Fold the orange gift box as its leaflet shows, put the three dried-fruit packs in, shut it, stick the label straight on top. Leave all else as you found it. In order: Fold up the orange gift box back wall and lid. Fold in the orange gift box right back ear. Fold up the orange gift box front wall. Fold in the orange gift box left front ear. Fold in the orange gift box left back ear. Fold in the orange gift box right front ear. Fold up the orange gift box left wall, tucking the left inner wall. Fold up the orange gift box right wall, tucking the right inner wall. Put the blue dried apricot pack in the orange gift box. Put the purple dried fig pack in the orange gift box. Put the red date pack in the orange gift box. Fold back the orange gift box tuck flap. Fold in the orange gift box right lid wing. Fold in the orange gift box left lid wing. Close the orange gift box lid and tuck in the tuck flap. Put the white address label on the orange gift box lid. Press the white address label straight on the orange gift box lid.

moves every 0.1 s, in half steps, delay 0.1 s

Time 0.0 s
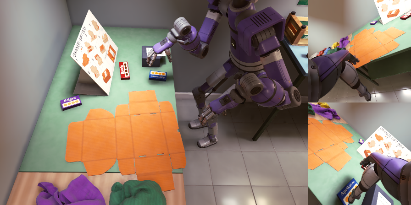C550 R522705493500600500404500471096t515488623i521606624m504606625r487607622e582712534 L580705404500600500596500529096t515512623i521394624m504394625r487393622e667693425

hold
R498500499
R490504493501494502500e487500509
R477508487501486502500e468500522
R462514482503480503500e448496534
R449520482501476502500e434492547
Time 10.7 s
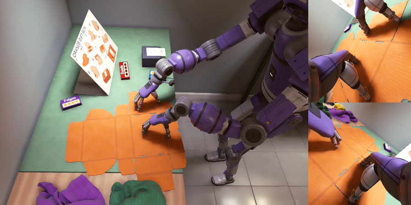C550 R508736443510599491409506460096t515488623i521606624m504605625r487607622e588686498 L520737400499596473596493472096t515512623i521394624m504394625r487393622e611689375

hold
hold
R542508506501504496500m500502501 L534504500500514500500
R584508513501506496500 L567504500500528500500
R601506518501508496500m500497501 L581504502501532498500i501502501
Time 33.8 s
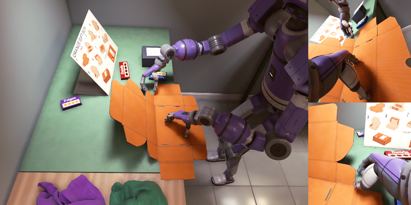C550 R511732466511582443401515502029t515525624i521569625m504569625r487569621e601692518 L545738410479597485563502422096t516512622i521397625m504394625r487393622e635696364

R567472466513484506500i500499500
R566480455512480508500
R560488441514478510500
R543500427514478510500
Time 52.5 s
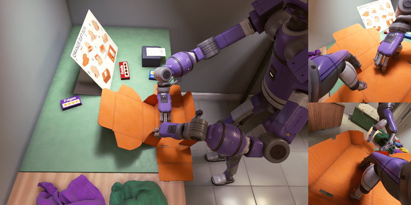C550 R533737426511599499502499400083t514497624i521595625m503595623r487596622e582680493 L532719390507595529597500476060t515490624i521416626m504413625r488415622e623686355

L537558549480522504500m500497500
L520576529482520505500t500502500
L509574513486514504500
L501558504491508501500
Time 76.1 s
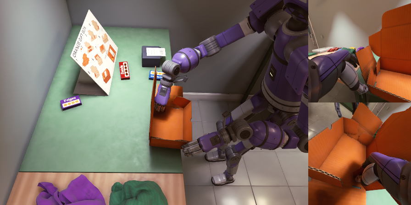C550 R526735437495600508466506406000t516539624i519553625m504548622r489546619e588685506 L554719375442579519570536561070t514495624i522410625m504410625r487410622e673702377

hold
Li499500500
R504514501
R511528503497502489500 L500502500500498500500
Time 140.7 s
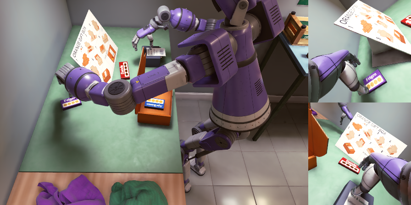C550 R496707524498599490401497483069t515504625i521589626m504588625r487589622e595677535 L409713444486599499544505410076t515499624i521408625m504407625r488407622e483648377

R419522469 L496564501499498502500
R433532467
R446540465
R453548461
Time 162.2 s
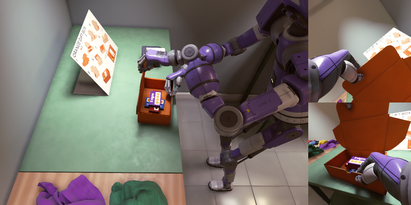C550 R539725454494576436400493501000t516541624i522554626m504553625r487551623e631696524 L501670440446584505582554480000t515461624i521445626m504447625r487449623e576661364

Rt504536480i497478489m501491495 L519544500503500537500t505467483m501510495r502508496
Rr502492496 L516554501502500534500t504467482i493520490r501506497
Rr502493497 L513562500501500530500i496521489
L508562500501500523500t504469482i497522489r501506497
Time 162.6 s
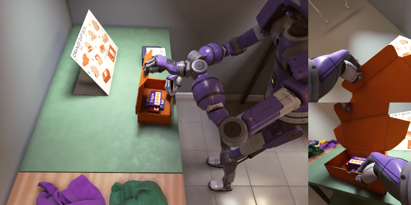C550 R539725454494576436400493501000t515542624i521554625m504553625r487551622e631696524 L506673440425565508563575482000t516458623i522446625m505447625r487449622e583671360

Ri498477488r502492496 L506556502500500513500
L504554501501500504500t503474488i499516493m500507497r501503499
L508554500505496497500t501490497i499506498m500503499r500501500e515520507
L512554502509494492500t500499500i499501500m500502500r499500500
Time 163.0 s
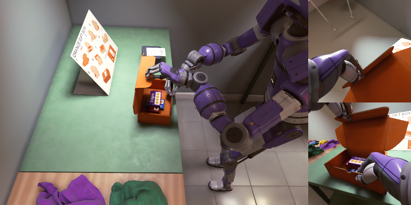C550 R539725454494576436400493501000t516542624i522554626m504553624r488551622e631696524 L508681439415553509551584483001t516460624i524445626m504445625r487450622e589679361

L513550504509494490500t499499499i498501499m501502499r500500499
L510546503507494490500t500497498i499500499m501502499r500500499
L506540502i499500499m501503499r501500499
L501536502t500497498i499498499m501501499r500495500
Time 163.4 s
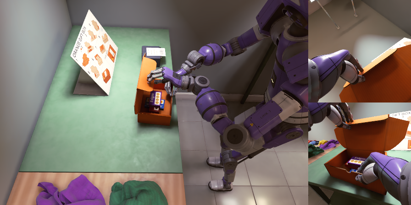C550 R539725454494576436400493501000t516542624i522554625m504553624r488551622e631696524 L510687439415552508552585491016t515470626i522440626m504439626r486444623e592683362

L501534502t500502498i499493499m501496499r500489498
L499532504t499503498i499494498m501497498r500488498
L499522504t499503498i499496498m500499498r501492499
Lt500502500
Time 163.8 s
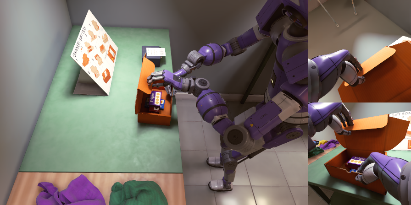C550 R539725454494576436400493501000t516541624i522554625m504553624r488551622e631696524 L511691440416554508553584491024t515471624i521433625m505432625r486435621e593684363

Lt500501501r501500501
Li501501501m500503500
Rt504535480m500492496 Li501502501m500504500
Lm500505500
hold
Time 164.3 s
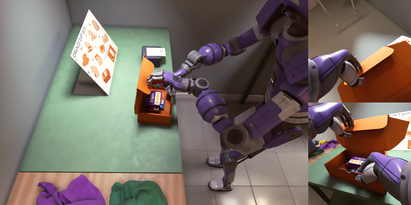C550 R539725454494576436400493501000t516541624i522554625m504553624r488550622e631696524 L511692440417555508554583491028t515473624i521431625m504430625r488432622e593684363

R498502501 Li500502500m500505499
Li500502500m500506499
hold
Li500502500
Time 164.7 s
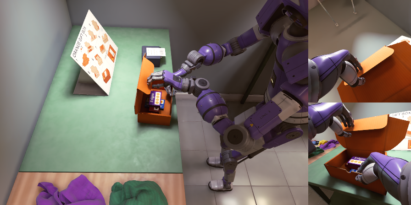C550 R539725454494576436400493501000t516541624i522554625m503553624r488550622e631696524 L511692440417555508554583491026t515473624i521433625m504432625r488432622e593684363

hold
L503504490
L529498465
L550488440502500494500i499500500e529484432
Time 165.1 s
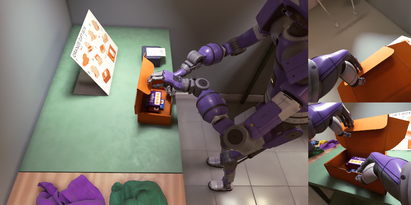C550 R539725454494576436400493501000t516541624i522554625m503553624r488550622e631696524 L512692440417555508554583491024t515473624i521434626m504434625r488432622e593684362

L546482430507502485500i500499500e527468418
Rt502526488i498484492m501494497r501494497 L529480432509506476500m500501500
Rt500508497i499495498m500498499r500498499 L513480435512508468500m500499501
R500498500t500499500i501501500m500501500r500501500 L507478437514508467500m500497501
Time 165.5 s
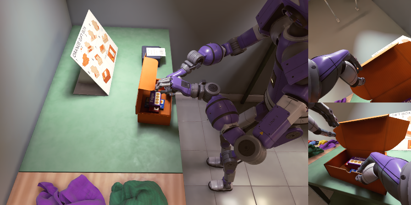C550 R539725454494576436400493501000t516541624i520554625m504553624r488551622e631696524 L521688425425564514564576493023t515473624i521434626m504436625r488432622e600676343

R501498502t500499500i501501500m500501500r500501500 L505478437515508465500
R502492507t500499500i501502500m500502500r500502500 L502480440515508465500
R503470524t500498500i500502500m500502500r500502500e500484527 L494480444515508465500
R499448544t500494500i500506500m500506500r501508499e497472545 L487486448515510465500
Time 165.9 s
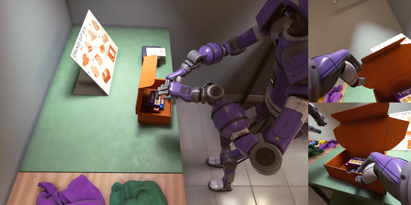C550 R539725455494576436400493501002t515539624i521556626m503555625r487553622e631695524 L522685414442578524579561495025t515473624i521433626m504434626r488432622e603665332

R487436563501502498500t500491500i500508500m500509500r501508499e489462549 L475490453515510463500
R475434570503504497500t500492500r500508499e482458547 L463492455515508463500
R461436572504504495500r499507500 L453496461515508465500
R454440574504504495500 L447500463515508465500
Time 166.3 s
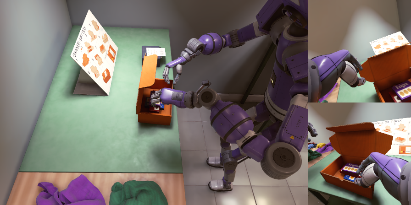C550 R537712467493577437400494503017t515531624i522563626m503563625r488561621e629688534 L518683404465587536592539495025t515473624i521433626m504434626r488432622e604652325

R452438575506506495500i499500500 L442498465517508465500
R452438575506506495500 L438500471517508465500
R453438573506504495500 L436502485514508467500
R451438573505504497500 L429504501514506467500
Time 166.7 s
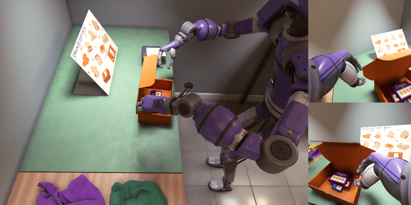C550 R526697485494580440400498507020t515529624i521564626m503564625r487565622e620677541 L505682397493587548599512492025t515473624i521433626m504434626r488432622e593646331

R449446564505506497500 L423506520514504469500e419498582
R444454552504506495500 L427508528513504472500e420496591
R438464531502504492500 L454504521507502483500
R432478511501502490500
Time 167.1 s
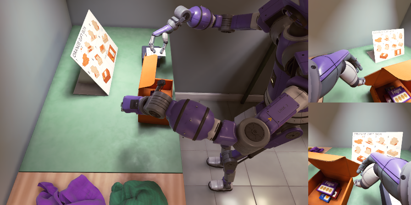C550 R516687496494581442400500510020t515529624i521564626m503564625r487565622e613671541 L492683401512582556599494488025t515473624i521433626m504434626r488432622e581646345

R429482493501502490500
R433490486501500490500
R457496489500500494500
hold
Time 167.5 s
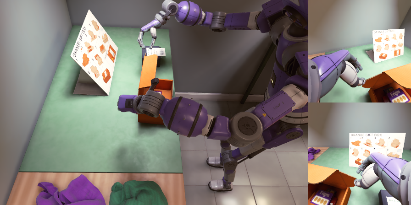C550 R502683497501581442401508510020t515529624i521564626m503564625r487565622e597664532 L491683402514581556599491488025t515473624i521433626m504434626r488432622e579646347

hold
hold
hold
R498502499
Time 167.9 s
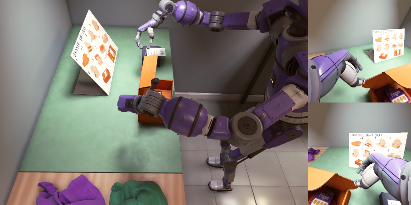C550 R500683496501581442401509510020t515529624i521564626m503564625r487565622e595664531 L491683402514582556599491488025t515473624i521433626m504434626r488432622e579646347

L498502499
hold
hold
R502500499499500502500 L502502499499500502500
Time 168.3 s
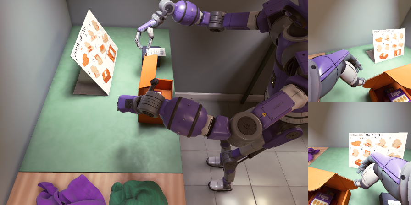C550 R500683496501581442401509510020t515529624i521564626m503564625r487565622e595664531 L490683402514582556599491488025t515473624i521433626m504434626r488432622e579646348

R512504495501500511500 L515502498501498511500
R520510489503498518500 L529504501501498517500
R517522480502498513500 L528514511502498513500
R504530472t500503500i500496500m501498501r500497500 L514526523t500497500i500503500m500503500r500503500
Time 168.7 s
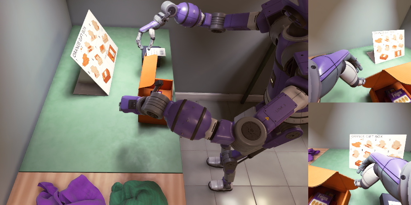C550 R503685495495582443400500510020t515529624i521564626m503564625r487565622e600668533 L494684402507582557599499489025t515473624i521433626m504434626r488432622e584648341

R497536470t500505500i500494500m501496501r500495500 L503538532t500495500i500506500m500506500r500506500
R497530476t500505500i500494500m500495500r500495500 L501536532t500495500
R502516486500504500500t500505500i500494500m500494500r500495500 L504522520500498500500t500496500i500506500m500506500r500506500
R504506495499506502500t500504500i500494500m500494500r500495500 L506508508499494502500t500496500i500506500m500506500r500506500
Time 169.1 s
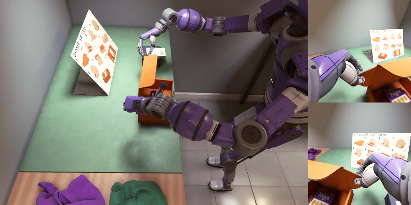C550 R502691490494582443400500510012t515533624i521559626m504561626r487561622e600671531 L495690407506582557599500489016t515469624i521438626m504438626r488437622e583651343

R504500499499508502500t499504500i500494500m500495500r500495500 L504500499499492502500t500496500i500506500m500506500r500506500
R504500499500508500500t499504500i500499499m500494499r500495500 L504502499500492500500t500496500i500506500m500506500r500506500
R507500498499514498500t500505500m500495499r500495500 L506500500501486498500t500496500i500506500m500506500r500506500
R511502497499520498500t500502500i500500499m500499500r500495500 L512500502501480498500t500496500r500505500
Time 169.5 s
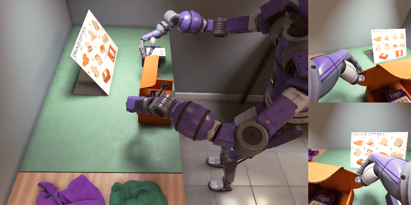C550 R503691489491582443401499515002t515537625i521554626m504555626r487555622e602672531 L496692408503582557600501494005t515465624i521445626m504445626r488444622e584651342

R518502495498528499500t502513495i500490497m500497498r501496499 L520500502501472498500t500495500m500501499
R523502492499534498500t503526488i499483494m501493496r501495498 L524502503501466498500t501488496i499508497m500505497r500506499
R524502489499538498500t505534481i498480491m501490494r501493497 L525502506503462497500t503476489i498515493m501509495r501504498
R522500488497540497500t505533482 L525502508503460497500t505467482i498520489m501512493r501507497e510508495
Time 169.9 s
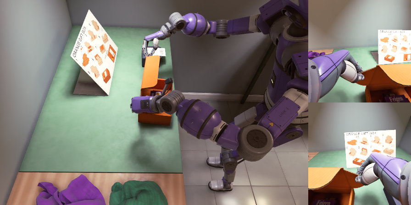C550 R507692488479582446407501537000t515539624i521551625m504553625r487553622e607677532 L499692408491582557599499517000t515462625i521449626m503447626r487449623e588652338

R521500486497538497500m500490495 L522500509503460497500i499519490e504510501
R519500485497538497500 L522500511503462497500t505467483i500520490m501511494e498514508
R515502484495536494500i497481491 L519500512504464495500i499520491e491516516
R512500483496536493500 L514498515502464494500e485514523
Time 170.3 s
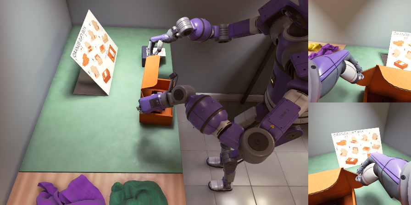C550 R510692486466581452421503561000t515540624i522551625m503552625r487552622e608682527 L504692409477581553590497544000t515461624i521450625m503449625r487451622e588654339

R510500480496534493500 L511498518502464492500e481512530
R508500480495534494500 L511500518504466493500e480512532
R509500478495532496500 L513500521506468495500
R510502474495530496500 L514502523506468495500
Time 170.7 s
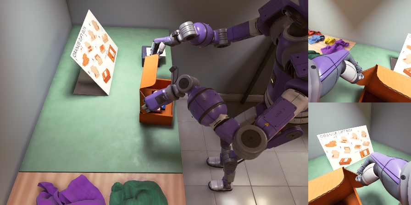C550 R512691484459581458437508577000t515540624i521551625m503552625r487551621e606683521 L505691411468581548577493563000t515461624i521449626m503449625r487451621e586656343

R511502472495528496500i498479490m502492496 L515502526504470495500
R507502471495524496500e480504463 L513502527504472495500i498521489m501510495r501502499
R502502471495520496500 L508502530506478495500
R500502466495516496500t503533483i498477489r501499500 L507502533507482496500
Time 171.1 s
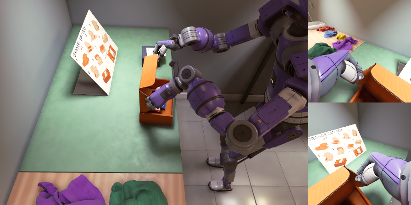C550 R514691479451580466456512589000t516540624i521553626m505551624r487548620e601685512 L508691415459581542559489580000t516461624i521449626m503450624r488453620e581660352

R500504466495514496500 L504502535506484495500i497523489m502508497r500499500
R500504466495512496500t502532483i498477488m500494497r500498500 L504502535506484495500t502467483i497522489m502506497r500501499
R500504473495506496500 L503502526
hold
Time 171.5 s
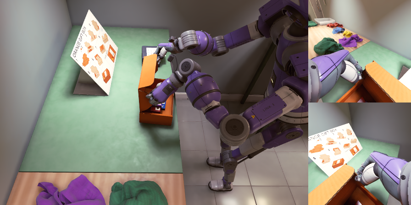C550 R514691476448580470467514593000t517539624i520554626m505551625r488547620e599686507 L509691419455580539549486586000t518462624i522447626m503452625r488454620e579661358

Rt500532483r500498499
L502502515
R502506486498494501500 L504504514504506501500t499467483i497524489
R517516484498494514500 L519516512504506514500e513510483
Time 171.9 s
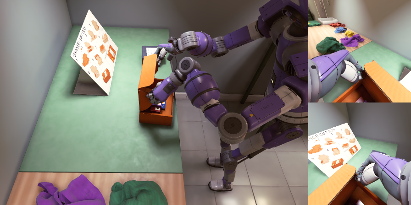C550 R514691475448580471470515594000t518540624i521555626m505552625r488544619e599686506 L509691420454580538547486587000t518461624i522446626m503451625r488455619e578662359

R534528483499492529500 L537528509506506527500
R545536482502492536500 L548536508506506535500
R547540483501494538500e579540535 L548540508505506537500
R542542486502494536500 L544542507506506535500e552554480
